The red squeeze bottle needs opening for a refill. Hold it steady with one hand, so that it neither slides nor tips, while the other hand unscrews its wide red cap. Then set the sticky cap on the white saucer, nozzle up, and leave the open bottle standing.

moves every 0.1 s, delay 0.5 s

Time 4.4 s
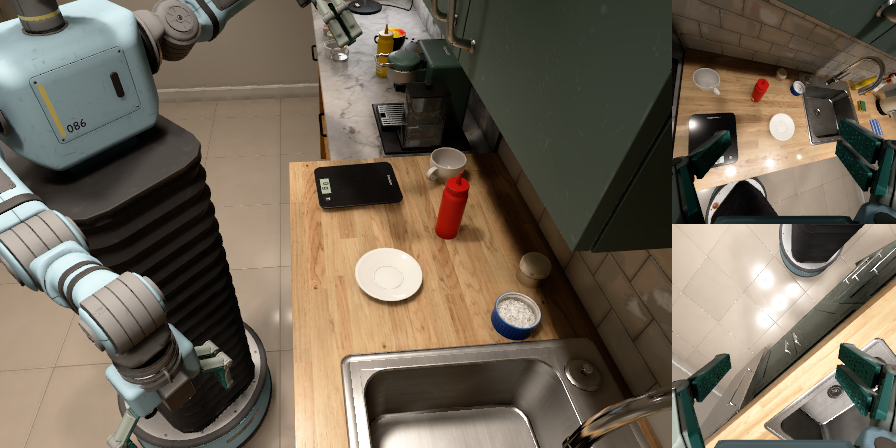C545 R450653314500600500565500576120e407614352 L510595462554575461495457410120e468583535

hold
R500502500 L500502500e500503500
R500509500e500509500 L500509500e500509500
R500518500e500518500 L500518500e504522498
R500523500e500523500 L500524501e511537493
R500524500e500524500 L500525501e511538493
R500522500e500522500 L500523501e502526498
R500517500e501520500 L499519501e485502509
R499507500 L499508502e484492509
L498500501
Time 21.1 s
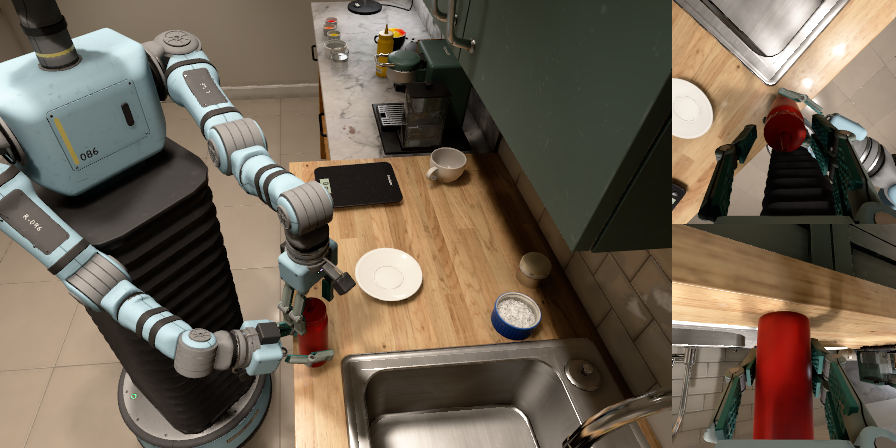C545 R493695366583544535461500592054e396667380 L491667366500600500433500426068e460620416

L501500500500500500490
L500500500500500500490
L500500500500496500490
L500500500500477500500
R500500500500501500500 L500499500500455500500
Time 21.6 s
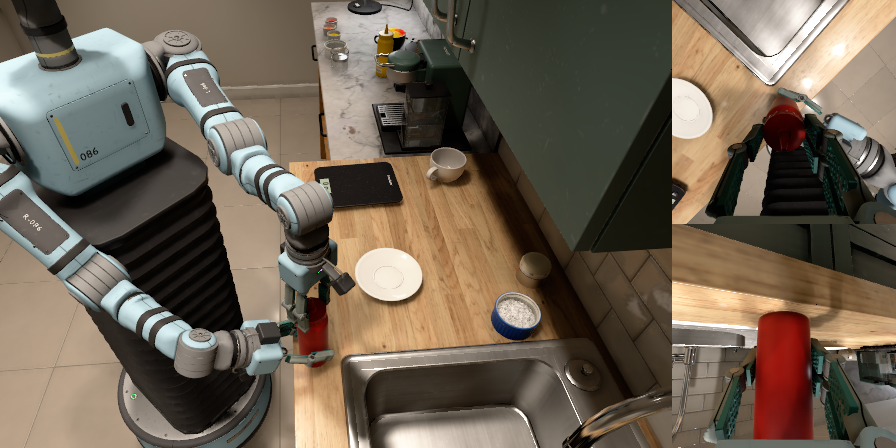C545 R493695366583544535461500592054e396667380 L491667366500600500432500426049e460619416

L501499500500445500500
L501499501500445499500
L500500501500445499500
L500499500500446499500
L500499500500446500500
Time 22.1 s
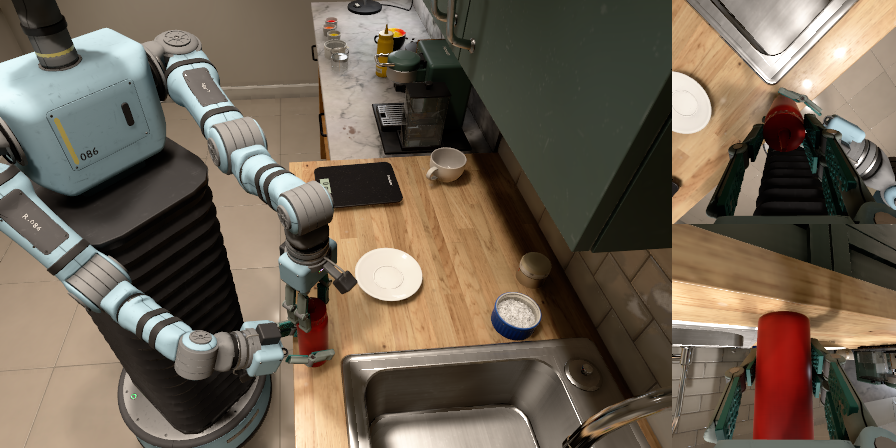C545 R493695367581544538458500591054e396667379 L491667365500600500451500413049e460619416

L500499500500448500500
L500499500500447500500
L500499500501446500500
L500499500501447500500
L500499501500446499500
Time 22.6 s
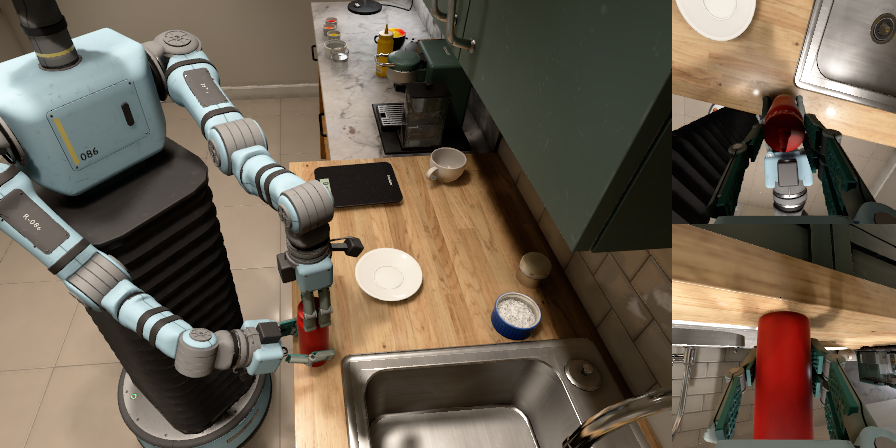C545 R493695367583544535461500592054e396667380 L491666366500600500551500414049e460620416

L500499501500446499500
L500499501500446500500
L500499501501447500500
L500499500501451500515
L500500500500469500500
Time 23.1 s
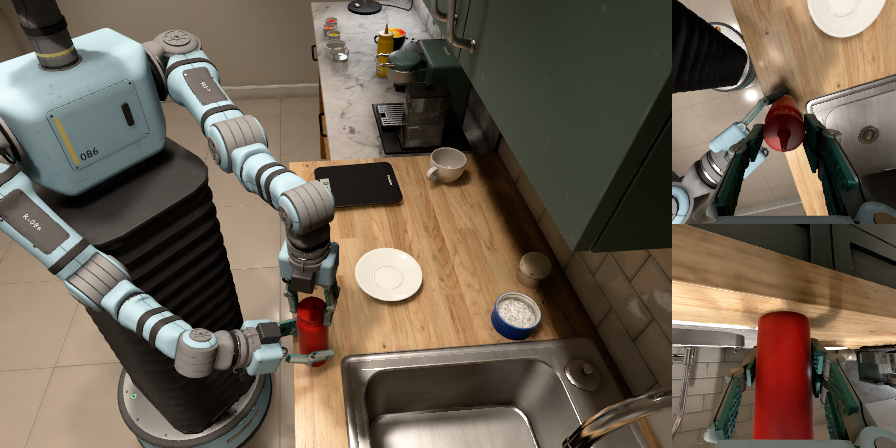C545 R493695367583544536460500592054e396667380 L491666365500600500600500499049e460620416

L500500500500490500500
hold
L499499500500504500500
L499500500500523500500
L500500500500543500500
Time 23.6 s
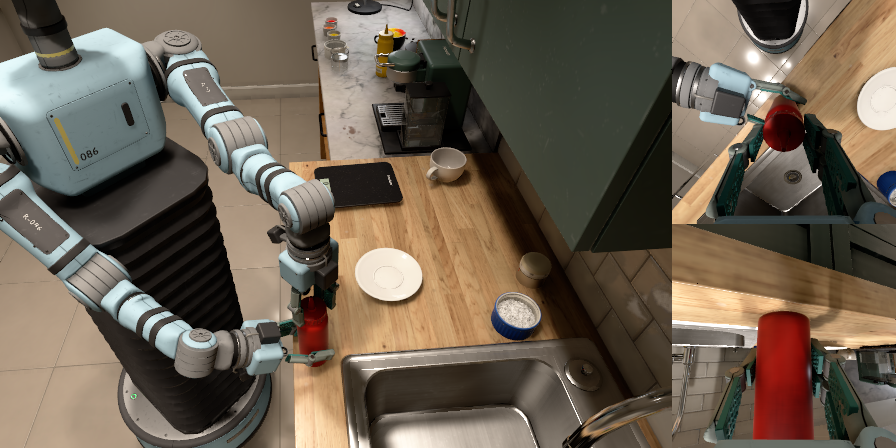C545 R493695367583544536460500592054e396667380 L491666365500600500558500581058e460619416

L500500500500553500500
L500500500500553500500
L500500500500553500500
L500500501500553500500
L500500501500554500500
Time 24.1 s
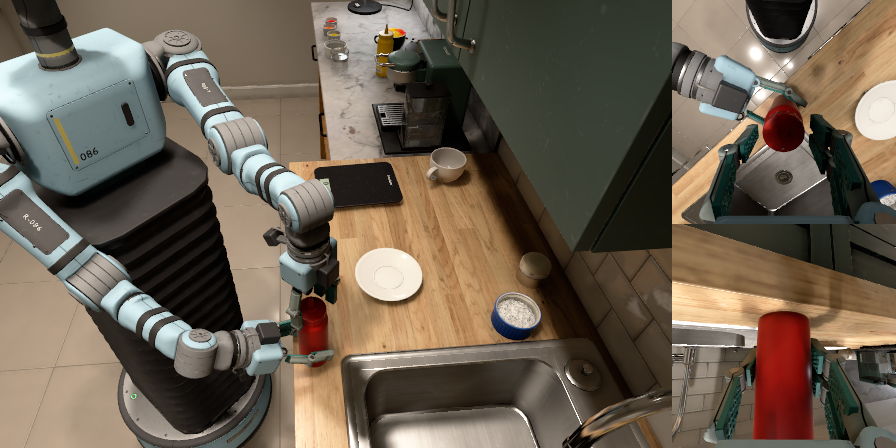C545 R493695366583544536461500592054e396667380 L491666366500600500574500568064e460619416

L500500500500553500500
L500499500500554500500
L500499500500553500500
L500500500500554500500
L500500500499554500500
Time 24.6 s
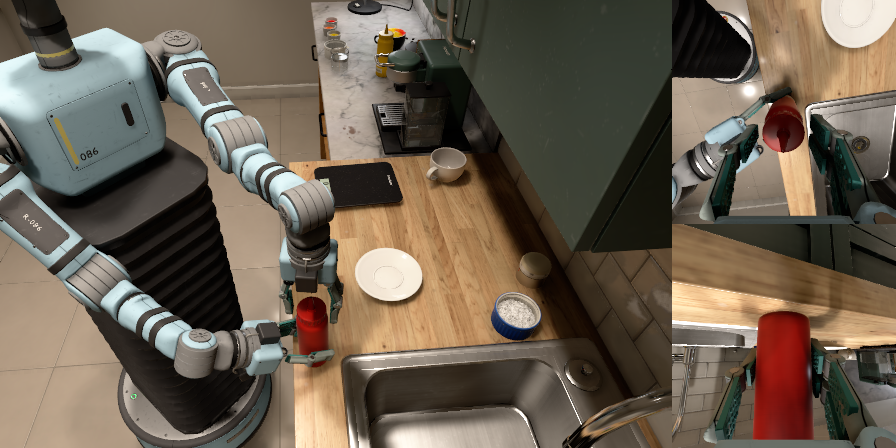C545 R493695366583544536461500592054e396667380 L491666366500600500596500472064e460619416

L500500500499554500500
L500500500500553500500
L500500500500554500500
L500500500500549500500
L500500500500530500500
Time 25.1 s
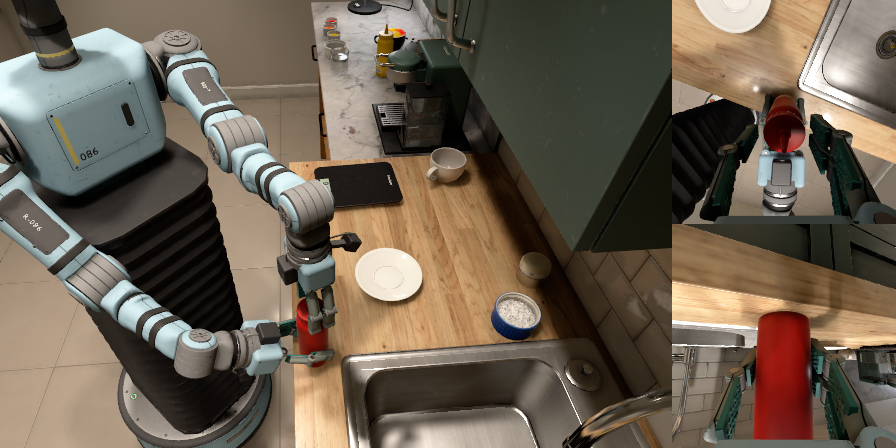C545 R493695366583544536461500592054e396667380 L491666366500600500525500403064e460619416

L500499500500510500500
hold
L500500500500499500460
L500500500500499500460
L500500500500500500460
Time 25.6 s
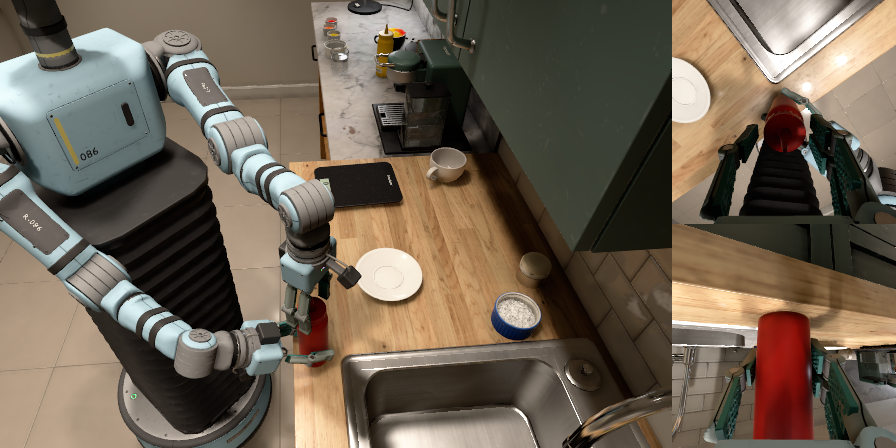C545 R493695366583544536461500592054e396667380 L491666366500600500435500424064e460619416

L500500500500500500460
L500500501500500499490
L500500500500500499490
L500500500500496500490
L500500500500477500500
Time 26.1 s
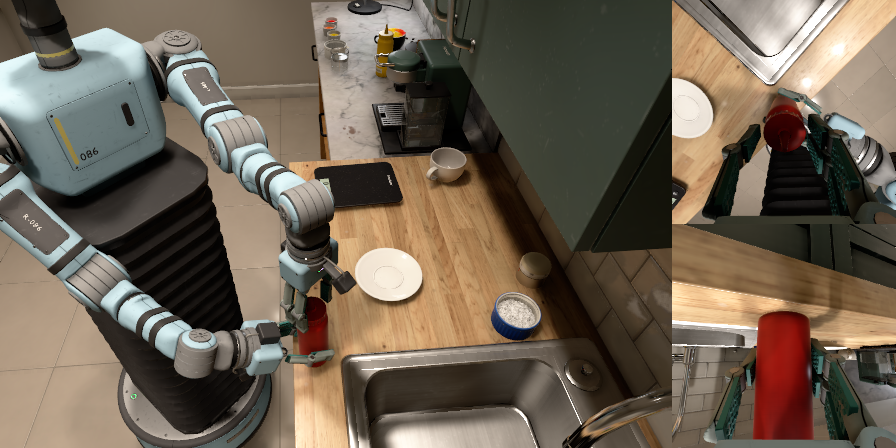C545 R493695366583544536460500592054e396667380 L491666365500600500432500426049e460618416

L500500500500458500500
L500500500500450500500
L500500500500448500500
L500500500500449499500
L500500500501449499500
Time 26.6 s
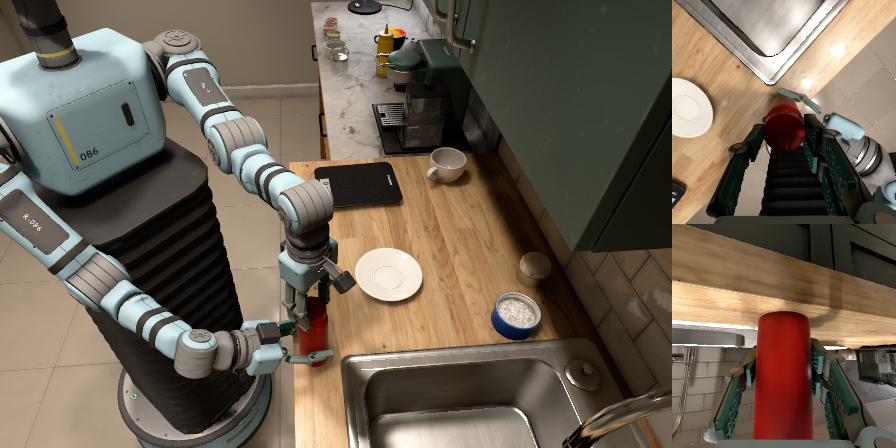C545 R493695367583544536460500592054e396667380 L491666366500600500438500421049e460619416

L500500500500448500500
L500500501500448500500
L500500501501447500500
L500500500501448500500
L500500500500448500500
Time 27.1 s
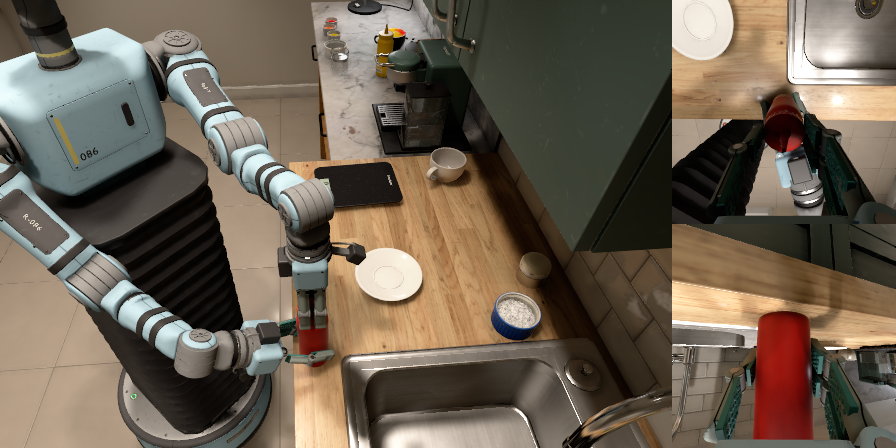C545 R493695367583544536460500592054e396667380 L491666366500600500529500404049e460619416

L500500501500449500500
L500500501500448500500
L500500500501448500500
L500500500501448500500
L500500500500449500500
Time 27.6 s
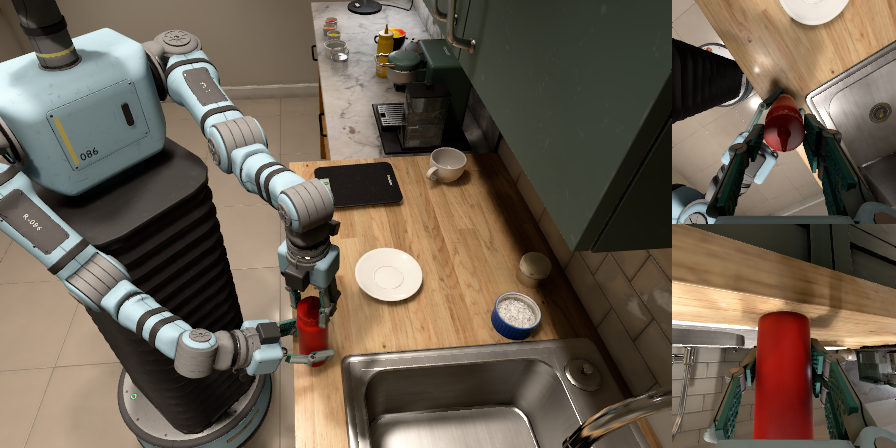C545 R493695366583544536460500592054e396667380 L491666365500600500596500473049e460619416

L500500501500448500500
L500500501500452500500
L500497500500469500500
L500495500
L500496500
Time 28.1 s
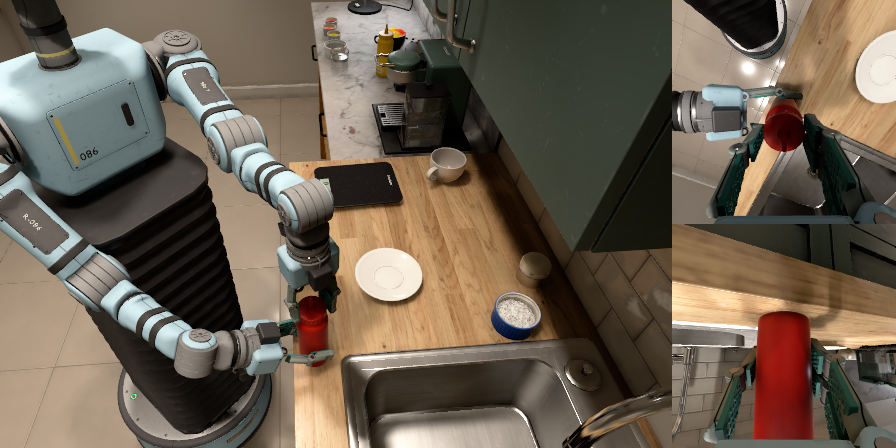C545 R493695367583544536460500592054e396667380 L491665365500600500575500566049e460619416

L500498500500500500500
hold
L500500500
hold
hold
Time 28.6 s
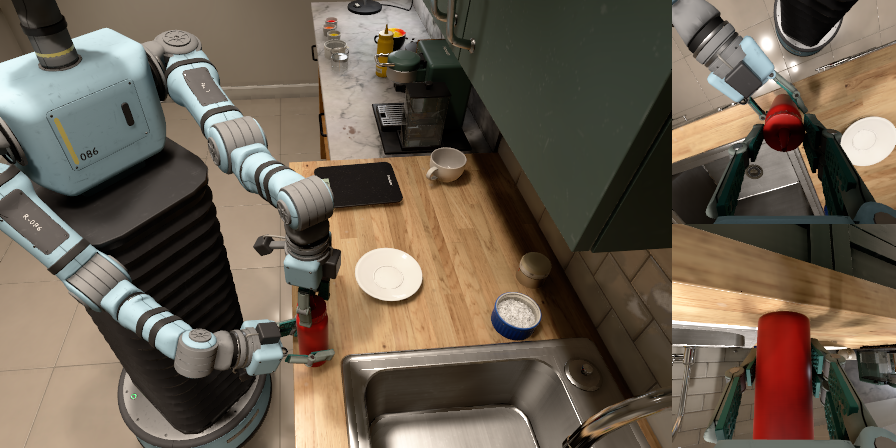C545 R493695366583544536460500592054e396667380 L491664366500600500528500596049e460618416

L503492503
R500500500500500500540 L508486507501500500500
R500500500500500500540 L518490515502501500500
R500500500500500500540 L528498523501503500500
R500500500500500500535 L533508528500506501500
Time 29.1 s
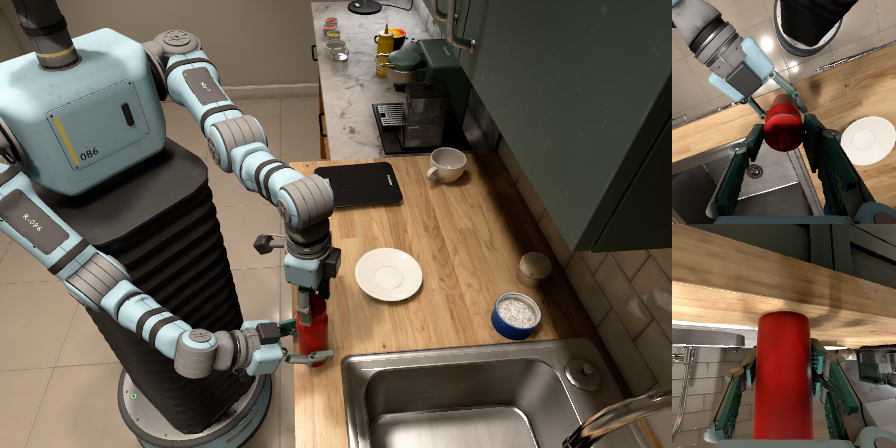C545 R493695366583544536460500592054e396667380 L491664366500600500528500596049e460618416

L533517530500510501500
L532521531499512501500
L529522531499513500500
L527523532499514500500
R498499500 L525523533500514500500
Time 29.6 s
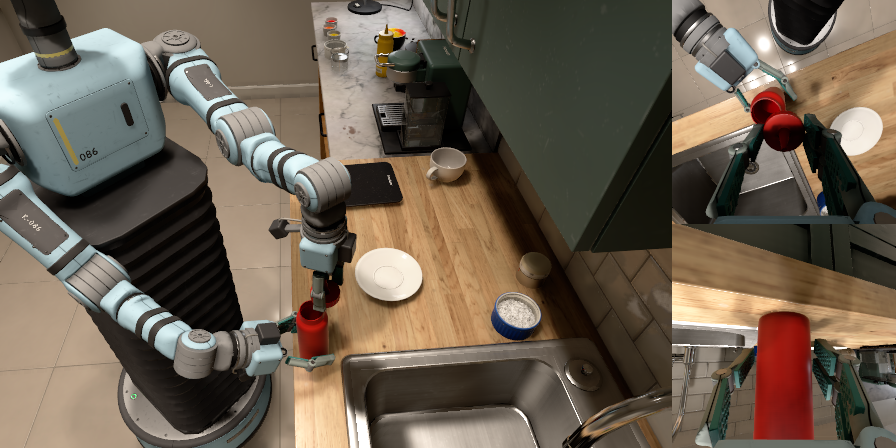C545 R493695366583543536460500592092e396667380 L501661373499600501531500595049e467618420

R489495496 L525523536500514499500
R480491491 L523522536500513498500
R472489487 L521522536500513498500
R470488487 L518521532501512498500
R471489487 L513522525501509498500
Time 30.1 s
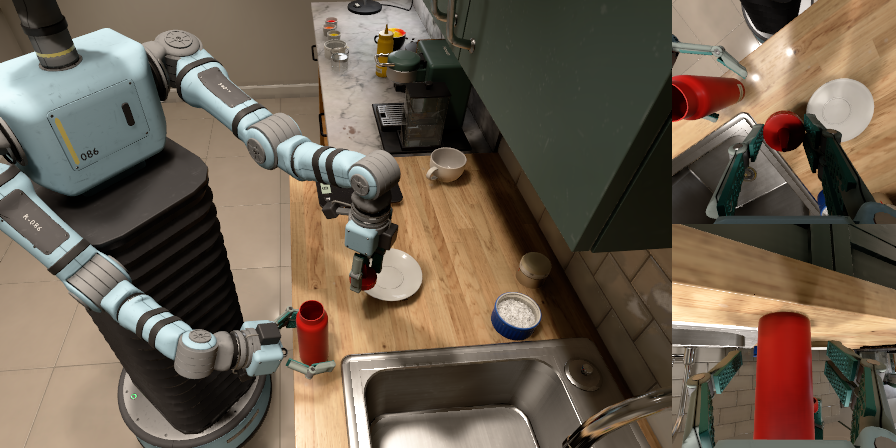C545 R493695366583544536460500592100e396668380 L518673390497600499553502584049e476628432

R475491489 L508522516501506498500
R480492491 L504521508
R485494493 L500518502
R491496496 L499510500
L500502499
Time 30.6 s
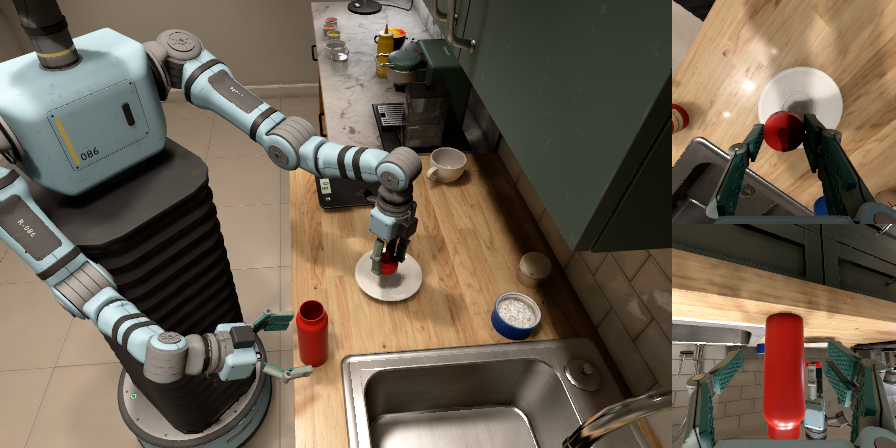C545 R480690361583544535461500592100e385673378 L529685409499600499572501569049e481637443

hold
R500500500 L500500500
L500501500
L500506500
L500512500
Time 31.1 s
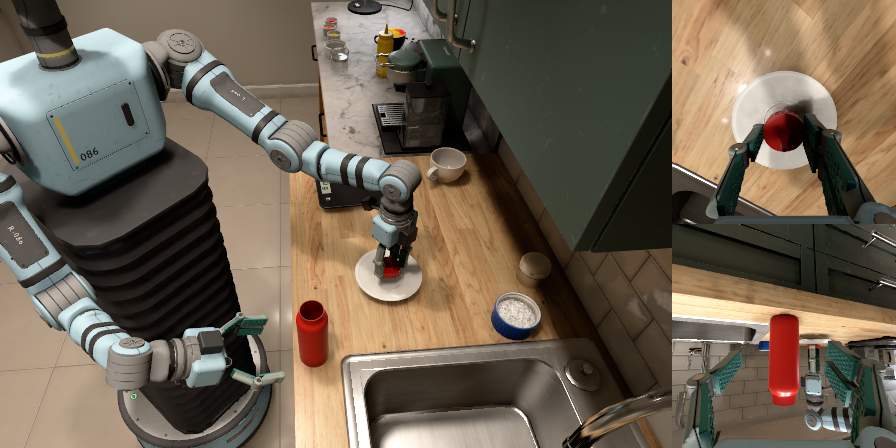C545 R472687357583544535461500592100e380675375 L531694412500600500575500566049e480640445

L500513500
L500510500
L500508500
L501506500499501500510
L500503500
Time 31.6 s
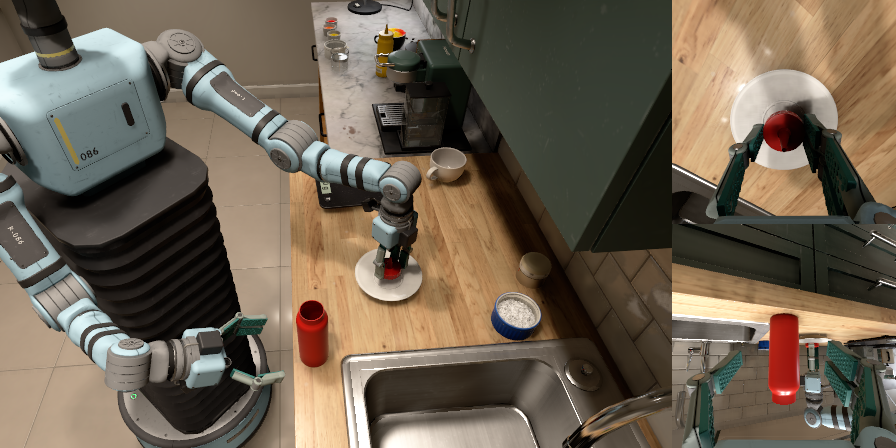C545 R472687357583544536461500592100e380675375 L531696412500600500575500566049e480640444

hold
hold
L501499500
L501488500
L501473499
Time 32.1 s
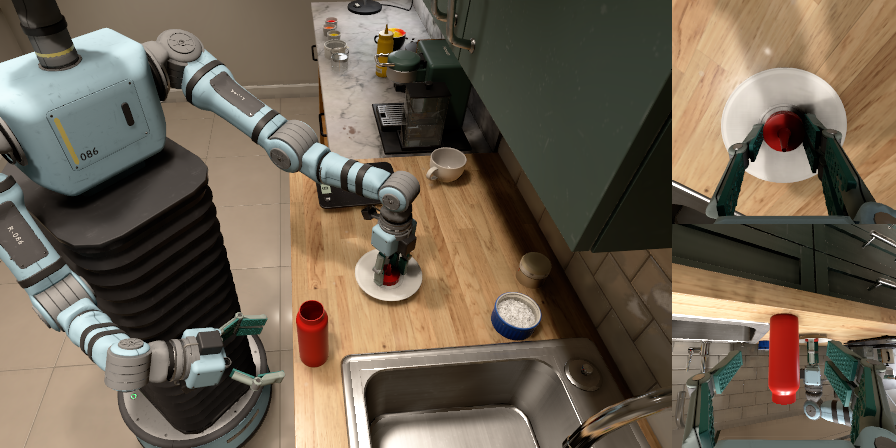C545 R472687357583544536461500592100e380675375 L531701412500600500575500566057e480640444

L500461498
L499456496498501499500
L497469488493505497500
L494486479489508495540
L492496475486509494540
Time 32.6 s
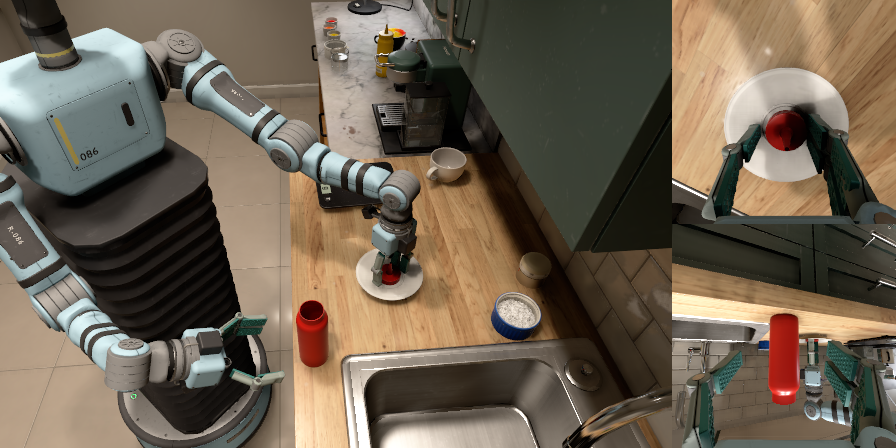C545 R472687357583544536460500592100e380675375 L531697412500600499575500566059e481640445

L489500476486509494540
L486501477485510493531
L483500478485511493500
L480499479485510494500
L477497481485510495500
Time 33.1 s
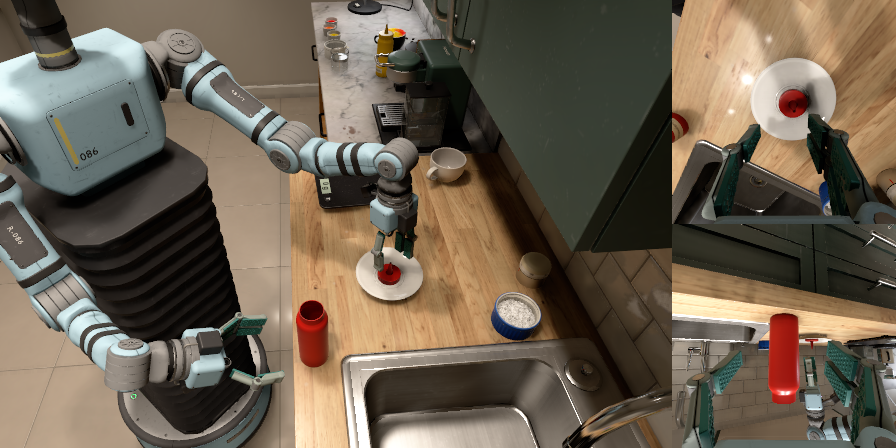C545 R472687357583544536460500592100e380675375 L530682405507599487581502559065e478645446

L475495483485510495500
L473493484485510495500
L469490486484511494500
L466488488484511495500
L466486491485510496500
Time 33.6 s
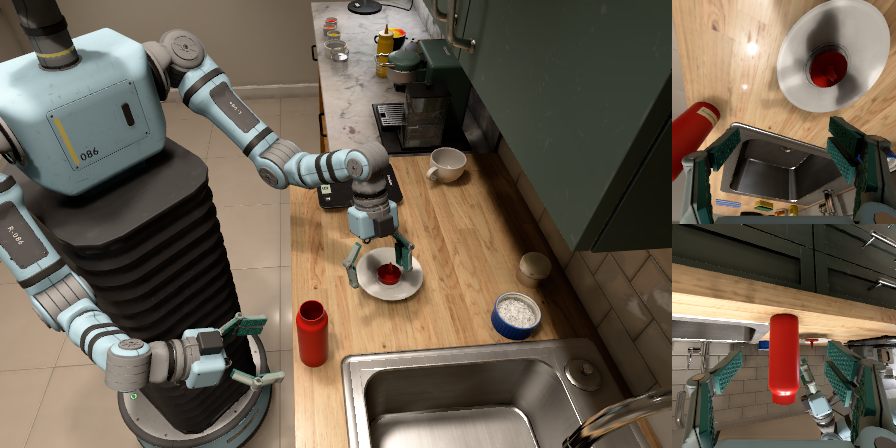C545 R472687357583544536460500592100e380675375 L521681393514590459591505542104e470659451

L467486494487510496500
L470487496488509497500
L473488497489507498500
L479490498492506498500
L485493499495505499500
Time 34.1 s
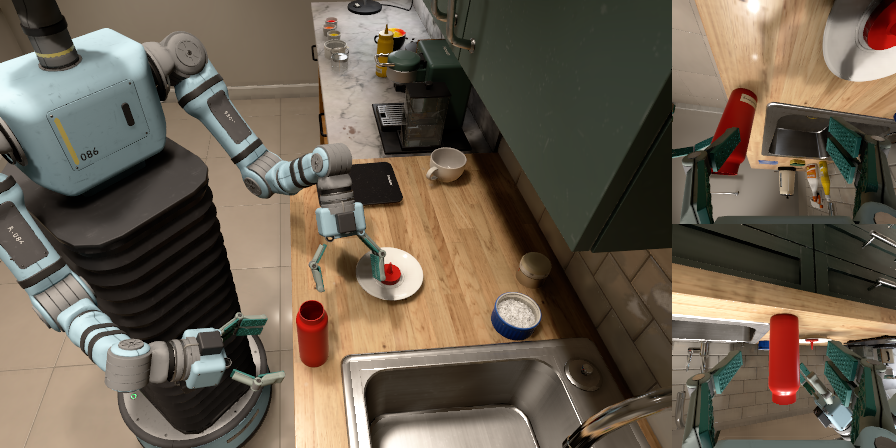C545 R472687357583544536460500592100e380675375 L505676386514573433597503523104e459670458

L491496500497503500500
hold
hold
hold
L501507489500500500484
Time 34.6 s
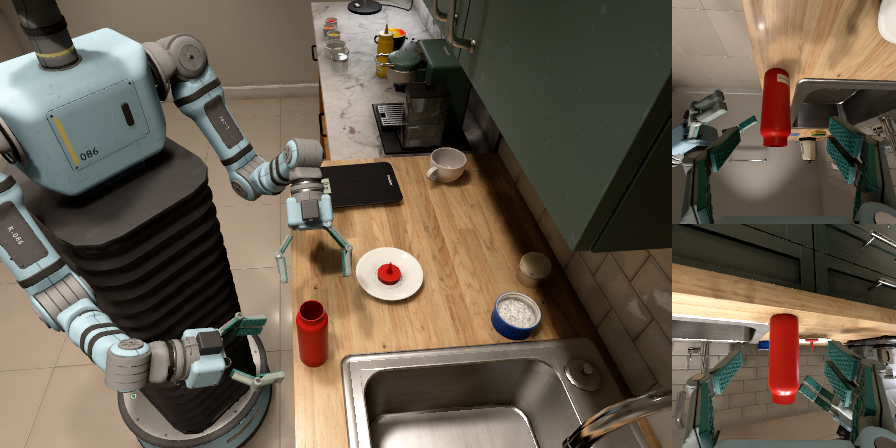C545 R472687357583544536460500592100e380675375 L491669385509559420599499511104e453675462

L502515477
L502520470
L502521469
L502519472
L502516477
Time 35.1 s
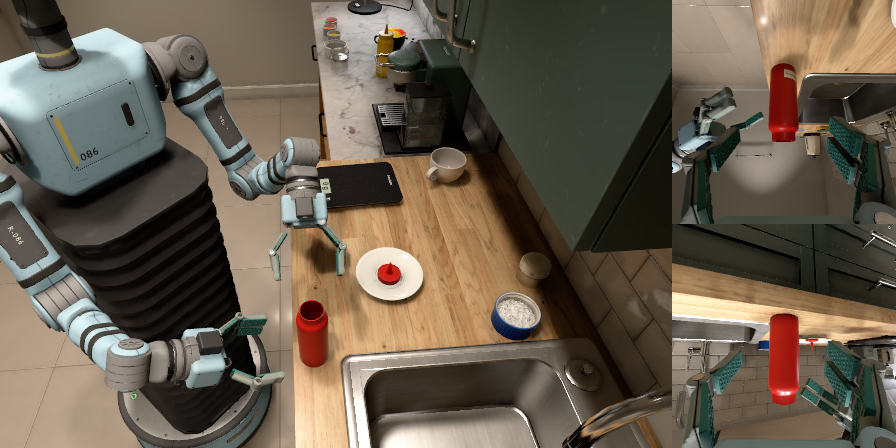C545 R472687357583544536460500592100e380675375 L490669385508558419600500510104e451676461

L502514481
L501510486
L500505493
L500501498
hold
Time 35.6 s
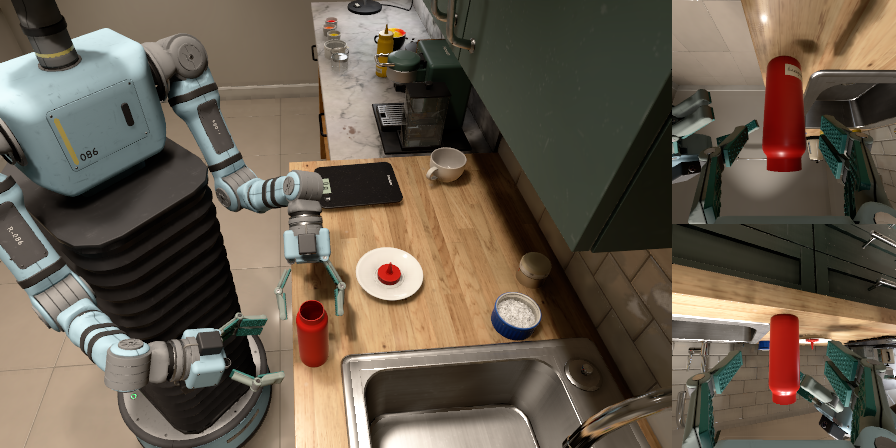C545 R472687357583544535461500592100e380675375 L491680368507558419600500509088e446674449

L500500500500500500460
L499500500500500500460
L500500500500500500460
L500500500500500500460
L500500500500500500460
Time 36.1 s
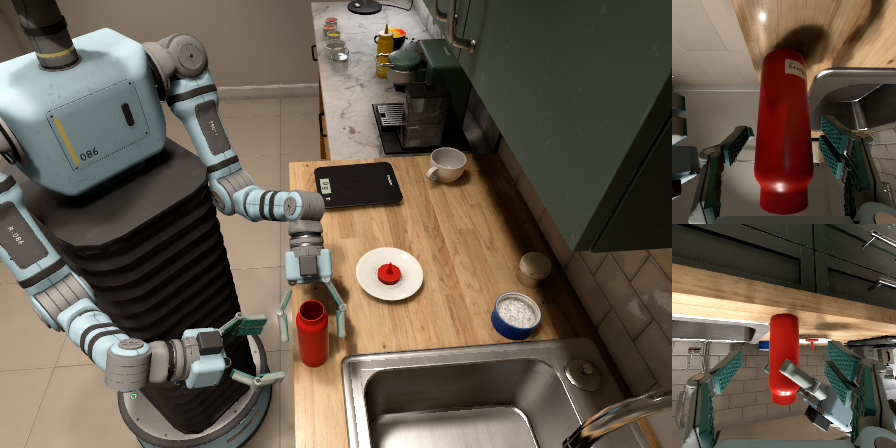C545 R472687357583544536461500592100e380675375 L491683363508558419600500509088e445673447

L500500500500500500490
L500498500500500500490
L500486501500500500490
L500473500
L500468500
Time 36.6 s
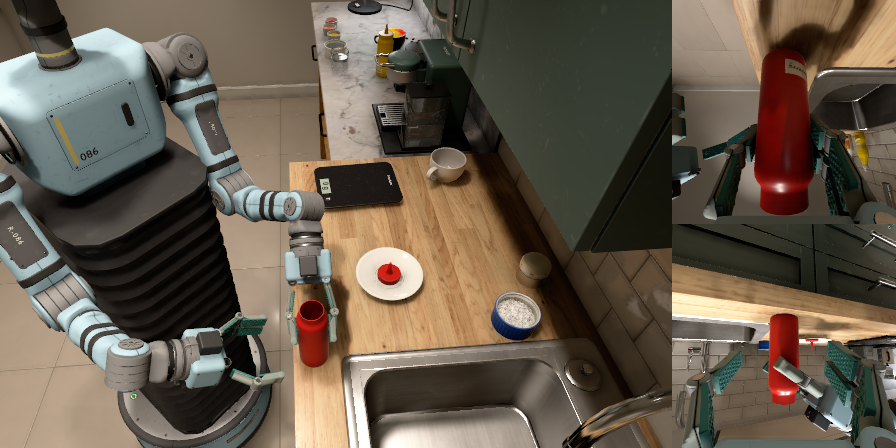C545 R472687357583544536461500592100e380675375 L491684363508558419600500509055e445673447

L499469500
L499473500
L500480499
L501488499
hold
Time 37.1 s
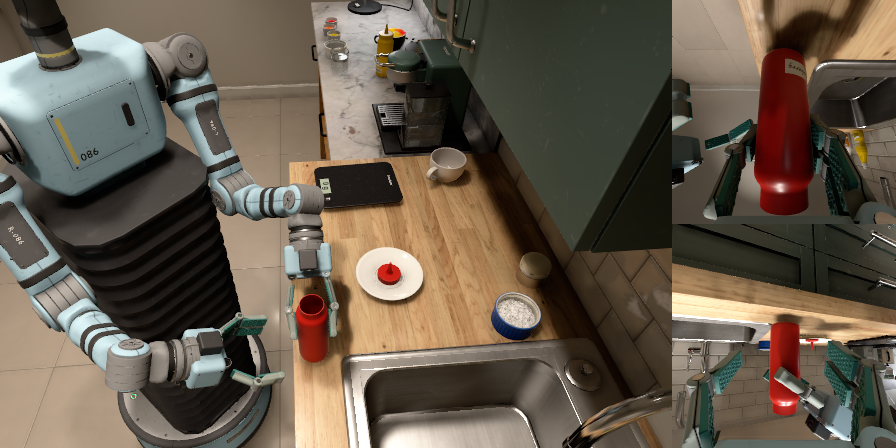C545 R472687357583544536460500592100e380675375 L491676363508558419600500510055e447671444

hold
hold
L508499510500496500500
L519499521500493500500
L527499529499490500500
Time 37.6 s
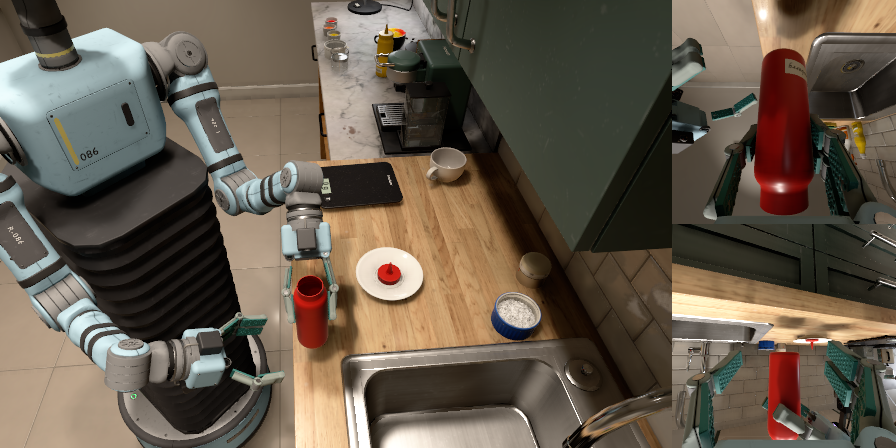C545 R472687357583544536461500592100e380675375 L491666363508558419600500509055e450668442

L532500535500487500500
L534500537500486500500
L536499537500486499500
L535500537501486499500
L535500538501485500500
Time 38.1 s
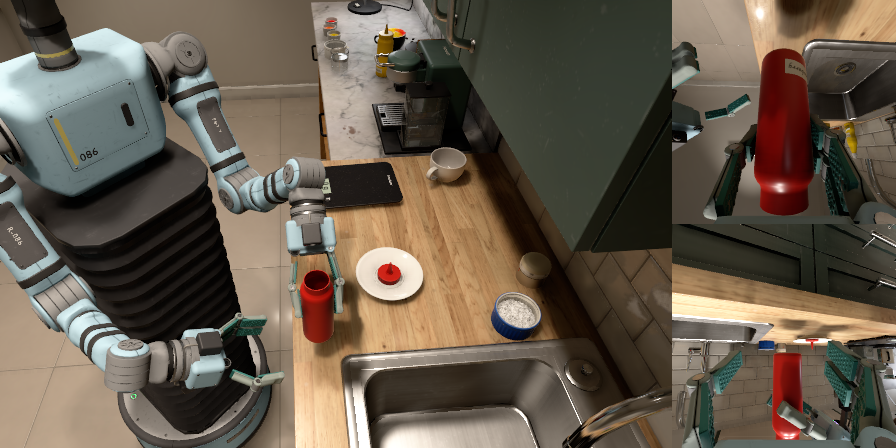C545 R472687357583544536460500592100e379675375 L497666369513557419599500517055e454670448

L537499539500485500500
L536499539500486499500
L536499540500485499500
L536499540500485499500
L536500539501485499500
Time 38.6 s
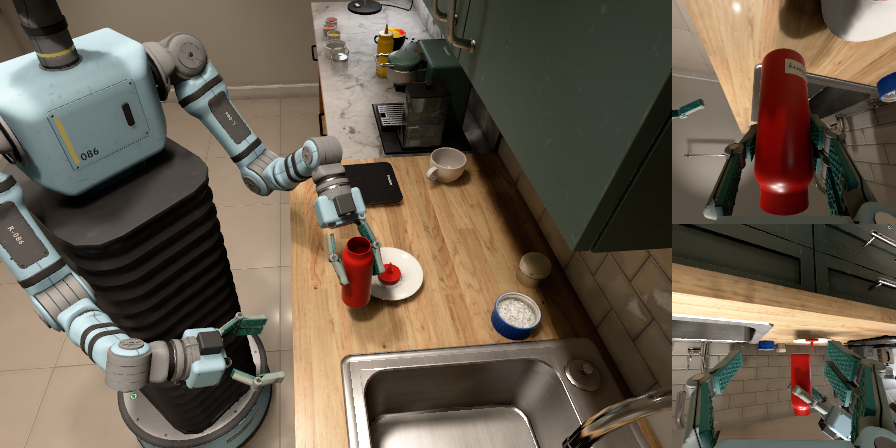C545 R472687357583544536460500592100e379675375 L516666389534558425591500541055e464670467

L535500538501485500500
L535499538500485500500
L535499539500485499500
L535499540501484499500
L534500540501485500500
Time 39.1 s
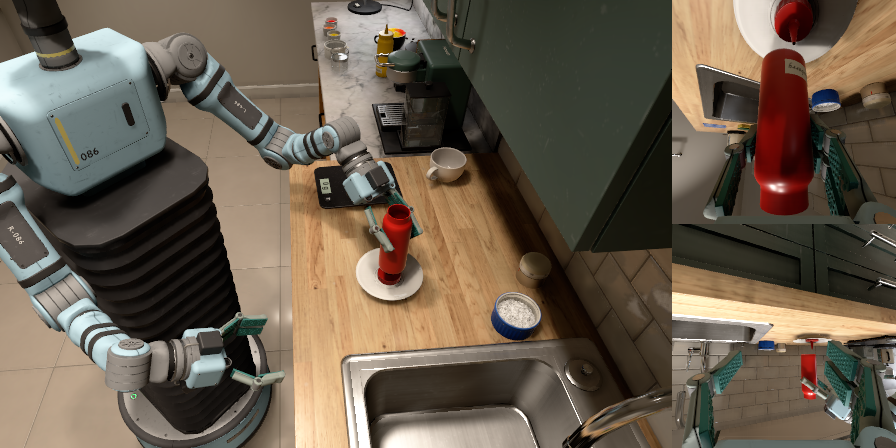C545 R472687357583544536460500592100e379675375 L537666410552557436577501564055e472665484

L534500538501485500500
L531500535501486499500
L527504531501488499500
L520509524500491499500
L511514514500494499500
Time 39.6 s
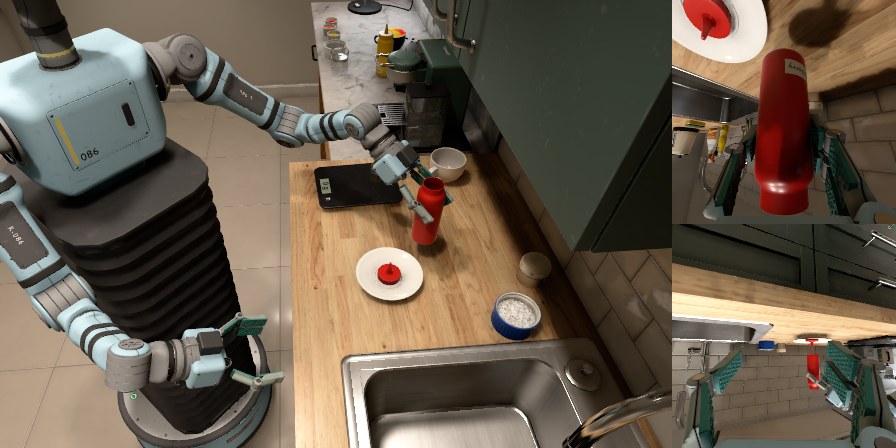C545 R472687357583544536460500592100e379675375 L557666431567557453557501582055e477657494

L504515506501497500500
L500510502
hold
L499500499
hold
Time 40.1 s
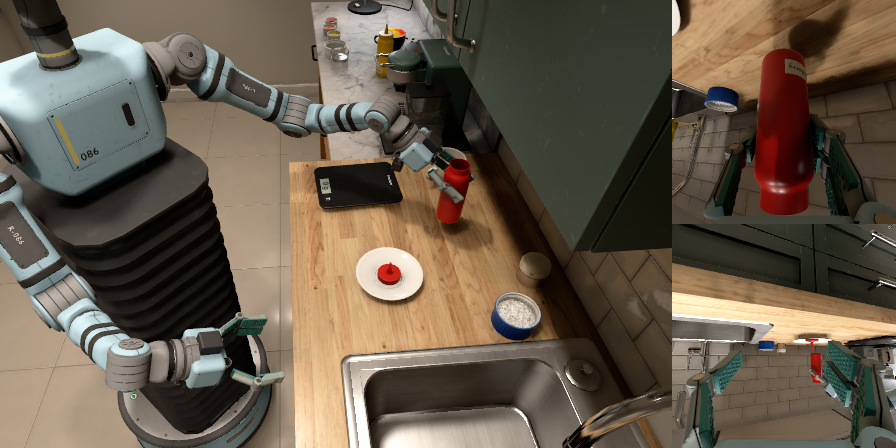C545 R472687357583544536461500592100e379675375 L572669447575557467540500592055e479655495

L499501500
L499509500
L499518500
L499519500
L499516500
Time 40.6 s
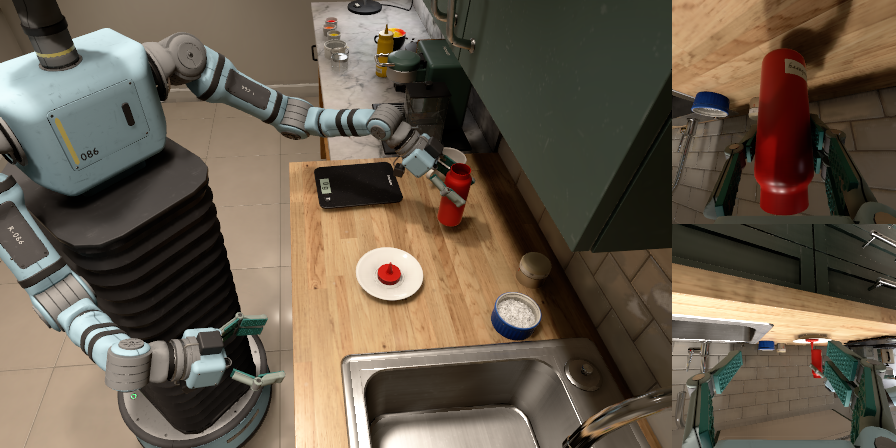C545 R472687357583544536461500592100e380675375 L572673448576558469538500592055e478655494

L498512500
L498509500500500500521
L499504500
hold
hold
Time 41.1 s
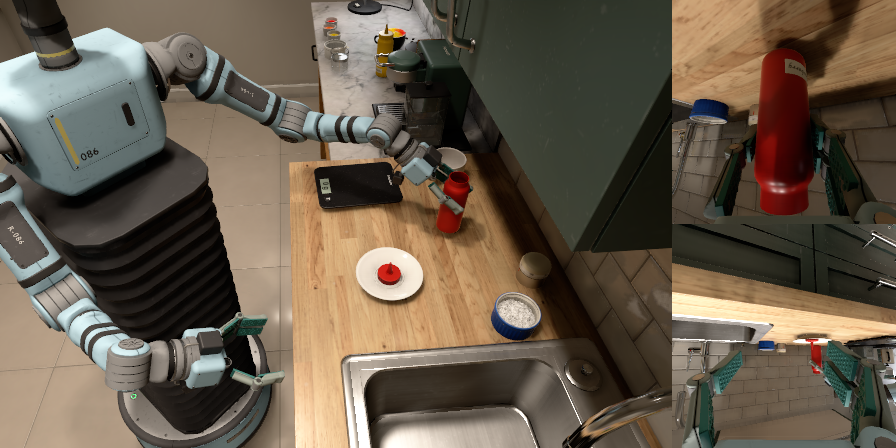C545 R472687357583544536461500592100e380675375 L572680448576557469538500592055e476658493

L498499501500499500528
L489490505
L478480509500500500500
L469474513
L466471514
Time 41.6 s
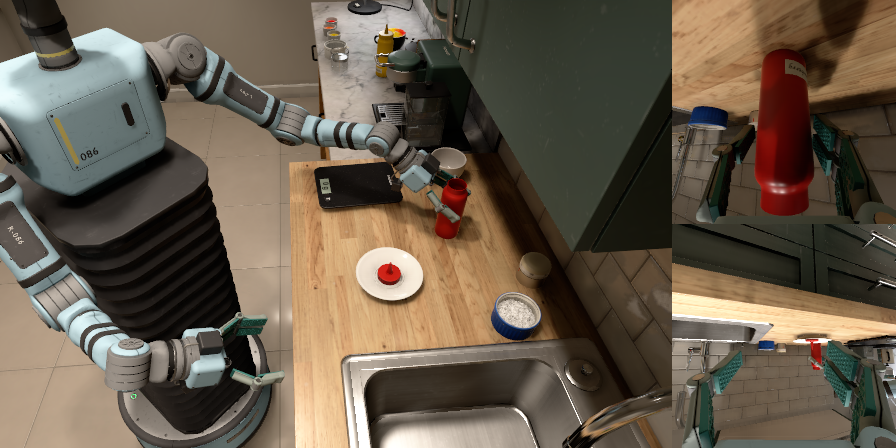C545 R472687357583544536461500592100e380675375 L572684448576557469538500592076e475659493

L468472512
L473477510
L478481508
L484486506
L491492503
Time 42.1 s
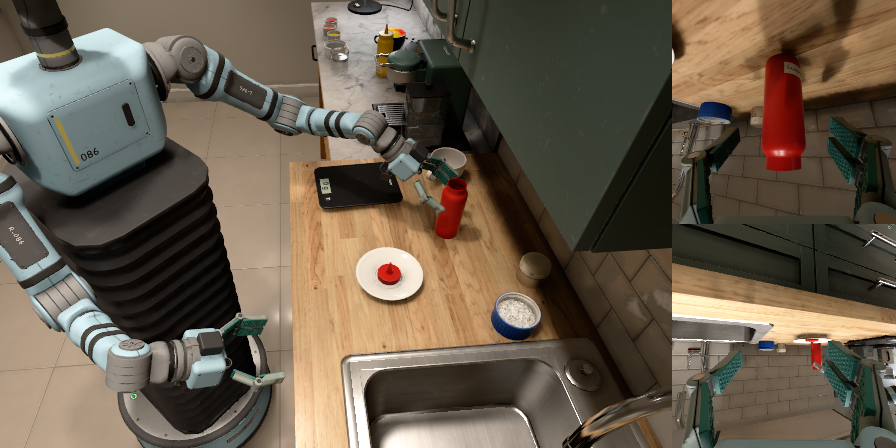C545 R472687357583544536460500592100e380675375 L561674453576557470537500593104e472654510

hold
L499500500
hold
hold
hold
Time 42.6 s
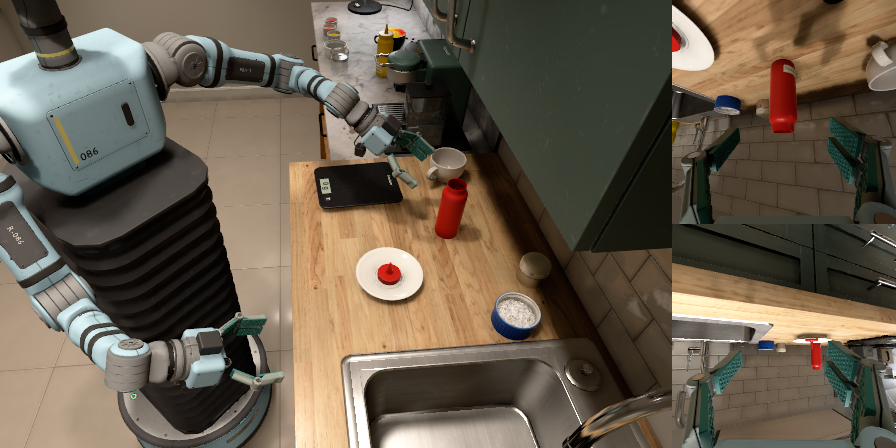C545 R472687357583544536460500592100e380675375 L549663458576557469537500593104e472637525

hold
hold
hold
hold
hold
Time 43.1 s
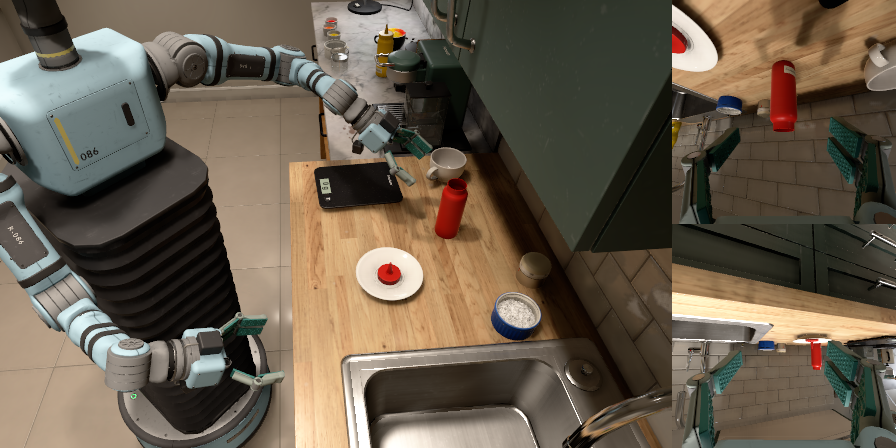C545 R472687357583544536460500592100e380675375 L548663458576557469538500593104e472637526

hold
hold
hold
hold
hold
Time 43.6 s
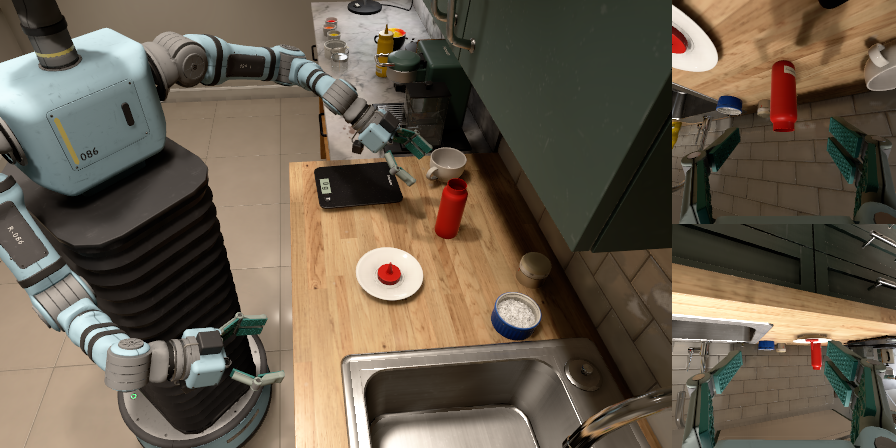C545 R472687357583544536460500592100e380675375 L548663458576557469538500593104e472637526

done
